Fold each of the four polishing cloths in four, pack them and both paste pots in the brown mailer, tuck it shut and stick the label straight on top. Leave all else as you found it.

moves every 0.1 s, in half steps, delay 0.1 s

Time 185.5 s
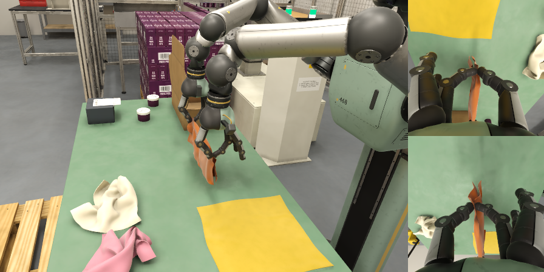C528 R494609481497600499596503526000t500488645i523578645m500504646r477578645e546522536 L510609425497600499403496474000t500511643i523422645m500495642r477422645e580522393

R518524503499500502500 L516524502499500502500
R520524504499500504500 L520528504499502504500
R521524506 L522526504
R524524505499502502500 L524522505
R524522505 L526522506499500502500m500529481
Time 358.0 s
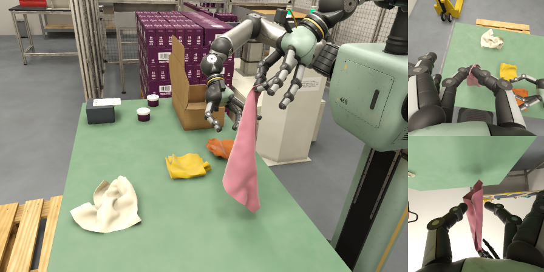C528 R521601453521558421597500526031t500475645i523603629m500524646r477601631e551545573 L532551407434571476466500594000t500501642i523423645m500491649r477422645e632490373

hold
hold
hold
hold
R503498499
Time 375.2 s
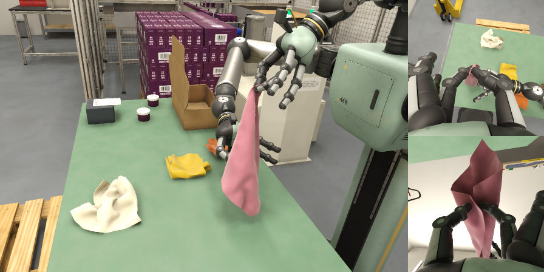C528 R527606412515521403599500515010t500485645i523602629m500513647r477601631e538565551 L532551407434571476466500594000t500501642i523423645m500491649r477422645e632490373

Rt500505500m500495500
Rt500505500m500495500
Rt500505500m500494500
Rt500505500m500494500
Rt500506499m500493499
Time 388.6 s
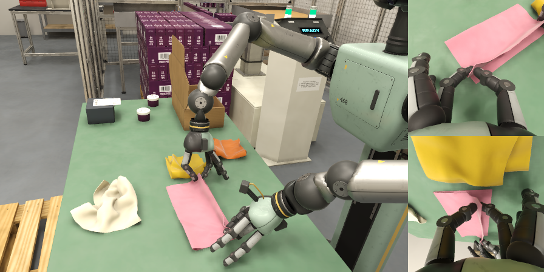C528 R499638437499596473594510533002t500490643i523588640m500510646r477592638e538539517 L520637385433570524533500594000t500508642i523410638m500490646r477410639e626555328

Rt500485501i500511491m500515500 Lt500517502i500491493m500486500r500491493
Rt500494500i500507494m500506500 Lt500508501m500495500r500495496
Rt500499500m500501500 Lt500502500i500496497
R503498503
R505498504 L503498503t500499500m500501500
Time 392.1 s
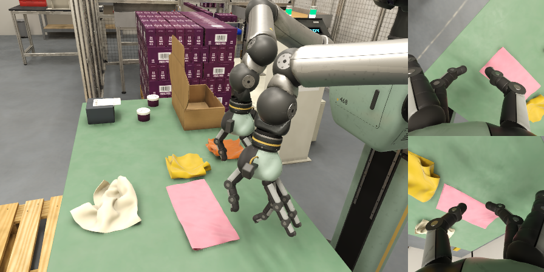C528 R524614428496600494581500442035t500473645i523602629m500526646r477602629e547525502 L525610371484596479413496549034t500527645i523397629m500475646r477397629e602521356

R512494487501524498500 L491494490510466497500
R511494489503524499500 L491496490510466497500
R512494487503524497500e508500475 L491496490512466498500e482508512
R513494488501526496500e514492475 L491496490512464498500e484500519
R513496488501526498500e514492475 L491494490510464497500e482500519
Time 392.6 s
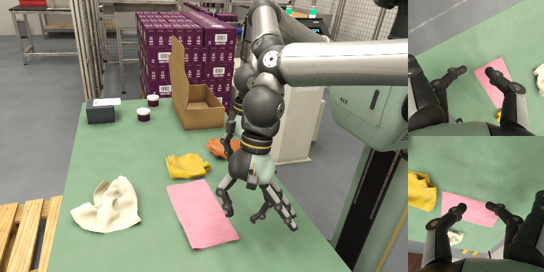C528 R527613424497600497565499424035t500473645i523602629m500526646r477602629e549525497 L522609367492599486402495518034t500527645i523397629m500475646r477397629e598523358

R512496487501524498500 L488494491510466497500e479508515
R510496487501524496500 L488496491510466497500
R510498485501524496500e513498473 L488498491510466497500
R512498486503524499500e517494473 L487496490512466498500
R512496487503524499500e512502475 L488496491512466498500e481508516
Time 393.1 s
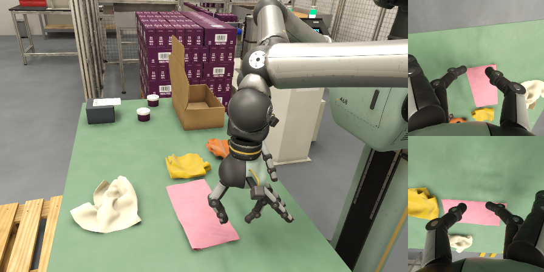C528 R529613420499600499548500412035t500473645i523602629m500526646r477602629e551524492 L519608365498600493401497488034t500527645i523397629m500475646r477397629e595524360

R509496488501522498500 L491498494509470499500e484502519
R506498491501518498500 L491496496506476500500
R505498498501510498500 L494498498504484500500
R504498500500504500500
L503498503
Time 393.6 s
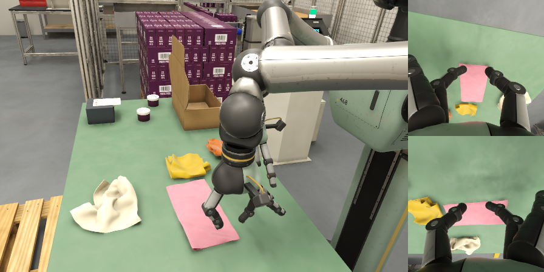C528 R531612417500600500533500406035t500473645i523602629m500526646r477602629e553525487 L516608363500600500406500466034t500527645i523397629m500475646r477397629e592526363

hold
hold
hold
hold
B506500500
B517500500
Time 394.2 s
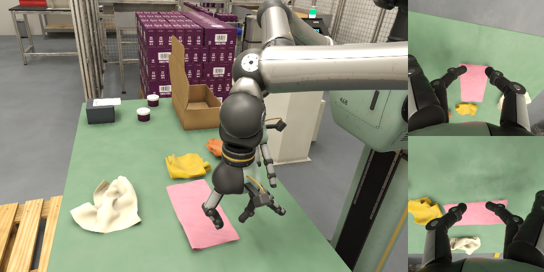C528 R531612417499600500533500406035t500473645i523602629m500526646r477602629e552525487 L516608363499600500406500466034t500527645i523397629m500475646r477397629e591526362

B529500500
B537500500
B543500500
B544500500
B540500500
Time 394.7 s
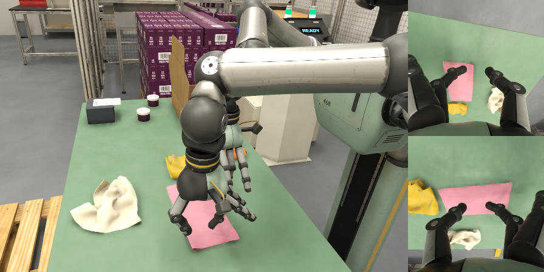C528 R510613411500600500533500406035t500473645i523602629m500526646r477602629e533525481 L496609357500600500406500466034t500527645i523397629m500475646r477397629e572526357

B535500500
B526500500
B513500500
hold
R509494506
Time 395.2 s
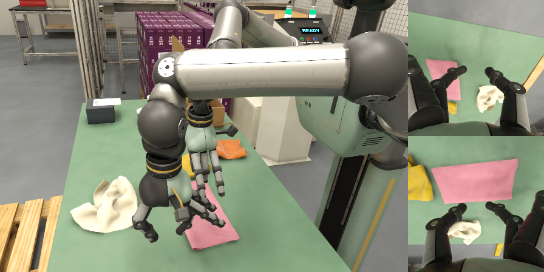C528 R499612408500600500533500406035t500473645i523602629m500526646r477602629e522525479 L485608354500600500406500466034t500527645i523397629m500475646r477397629e561526353

hold
hold
hold
hold
hold
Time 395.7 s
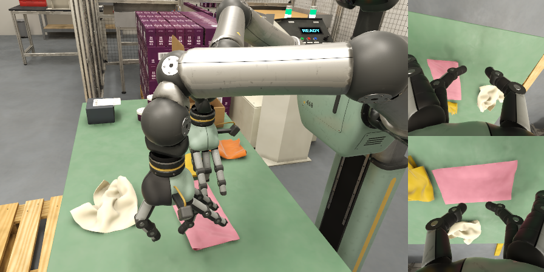C528 R500612408500600500533500406035t500473645i523602629m500526646r477602629e522525478 L485608354500600500406500466034t500527645i523397629m500475646r477397629e561526354

hold
hold
hold
Rt500498501i500499501m500502501r500499501
Rt500486504i500493506m500513504r500493506
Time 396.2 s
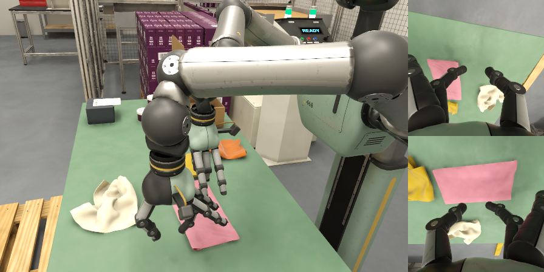C528 R500612408499600500533500406036t500473645i523602629m500526646r477602629e522525478 L486608354500600500406500466034t500527645i523397629m500475646r477397629e561526354

Rt500473505i500483513m500526504r500482513
Rt500461501i500476515m500540500r500476515
Rt500464498i500479512m500536497r500478512
Rt500475496i500486506
Rt500485496
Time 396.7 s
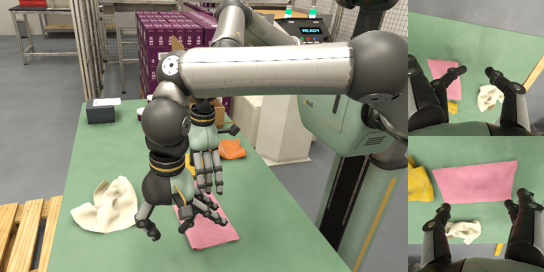C528 R500612408499600500533500406122t500431648i523577646m500571648r477576646e522525478 L486608354500600500406500466034t500527645i523397629m500475646r477397629e561526354

Rt500492497
Rt500496498
R503502503t500501499i500496500m500497499r500496500
R503506503t500506499i500493500m500494499r500493500
R504512501t500509500i500490500m500491500r500491500
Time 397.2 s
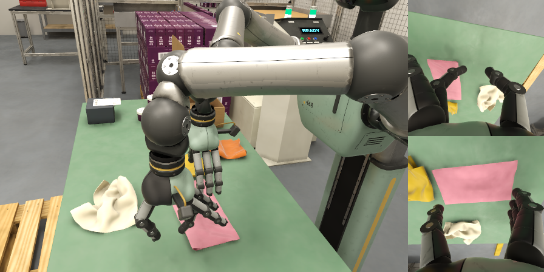C528 R500613408499600500533500406126t500427645i523571647m500571647r477571647e522525478 L486608354500600500406500466034t500527645i523397629m500475646r477397629e561526354

R504520501t500510500i500490500m500490500r500490500
R504524501500498500500t500509500i500490500m500490500r500490500
R503524503t500508500i500490500m500489500r500489500
R503522503t500506500i500489500m500489500r500489500
R504522501t500506500i500489500m500489500r500489500
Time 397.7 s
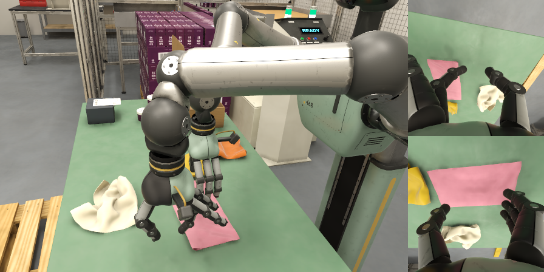C528 R501619408500600500534501406096t500441646i523554647m500554647r477554647e520529478 L486608354500600500406500466034t500527645i523397629m500475646r477397629e561526354

R504522501t500507500i500488500m500488500r500489500
R504524501498498499500t500508499i500495500m500495500r500496500
R501524503t500508499i500495500m500495500r500496500
R501522503t500509500r500497500
R503522503t500501500i500498500m500498500r500498500
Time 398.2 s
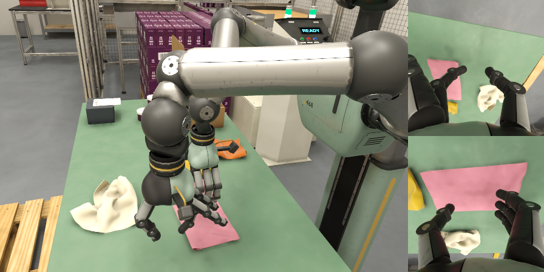C528 R501626408500600500535500406076t500450645i523543647m500544647r477544647e518533478 L486608354500600500406500466034t500527645i523397629m500475646r477397629e561526354

R503524503t500510500i500492500m500492500r500493500
R501524503t500501500i500499500m500499500r500499500
R501524503t500504500
R501524503i500503500
R503522503
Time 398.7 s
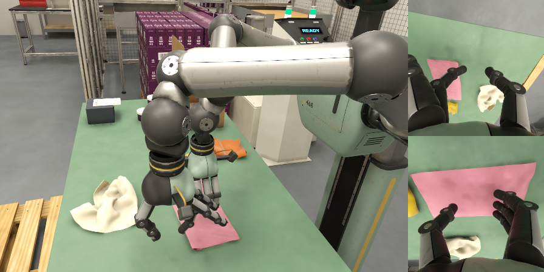C528 R501633408500600500535500406069t500455645i523541647m500541647r477542647e517536477 L486608354500600500406500466034t500527645i523397629m500475646r477397629e561526354

R503522503
R501524503
R502522501
R502516501
R501508503
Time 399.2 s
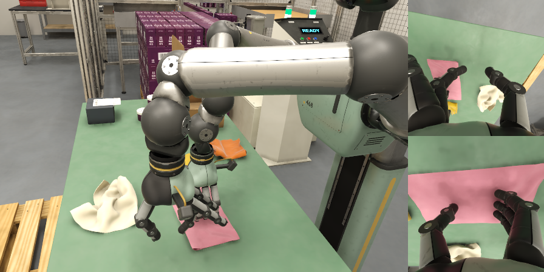C528 R501639408500600500535500406069t500456645i523542647m500542647r477542647e516541476 L486608354500600500406500466034t500527645i523397629m500475646r477397629e561526354

hold
hold
hold
R501502503
R501504503e503500493
R503504503
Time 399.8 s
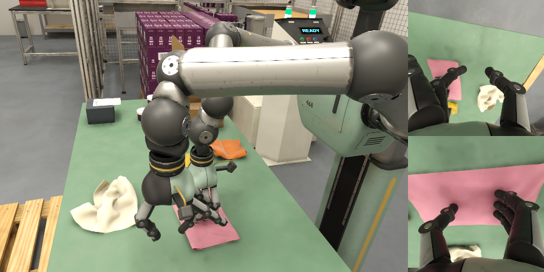C528 R501641408500600500535500406069t500456645i523542647m500542647r477542647e516541476 L486608354500600500406500466034t500527645i523397629m500475646r477397629e561526354

R504504501
R504506501
R501504503
hold
Rm500501500
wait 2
Rt500503500i500497500m500497500r500497500
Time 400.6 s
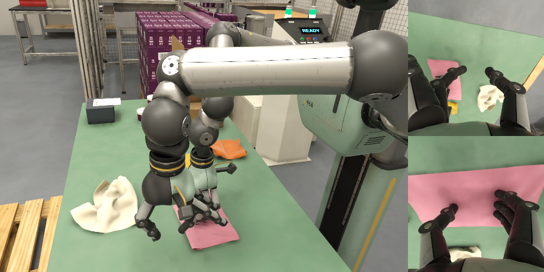C528 R501641408500600500535500406069t500456645i523542647m500542647r477542647e516541476 L486608354500600500406500466034t500527645i523397629m500475646r477397629e561526354

Rt500505500i500495500m500495500r500495500
hold
Ri500495500m500495500r500495500
Rt500505500i500495500m500495500r500495500
Ri500495500m500495500r500495500
Rt500505500i500495500m500495500r500495500
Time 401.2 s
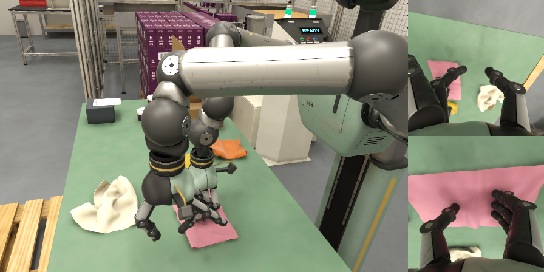C528 R501641408500600500535500406059t500459645i523536647m500536647r477537647e516541476 L486608354500600500406500466034t500527645i523397629m500475646r477397629e561526354

Rt500505500i500495500m500495500r500495500
Rt500505500i500495500m500495500r500495500
Rt500505500i500495500m500495500r500495500
Rt500505500i500495500m500495500r500495500
Rt500505500i500495500m500495500r500495500
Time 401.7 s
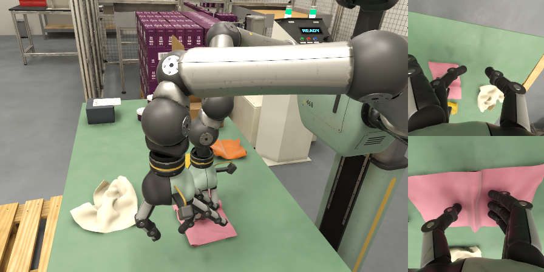C528 R501641408500600500535500406049t500463645i523530647m500529647r477530647e516541476 L486608354500600500406500466034t500527645i523397629m500475646r477397629e561526354

Rt500505500i500495500m500495500r500494500
Rt500505500i500495500m500495500r500494500
Rt500505500i500495500m500495500r500495500
Rt500506500i500495500m500495500r500495500
Ri500495500m500495500r500495500
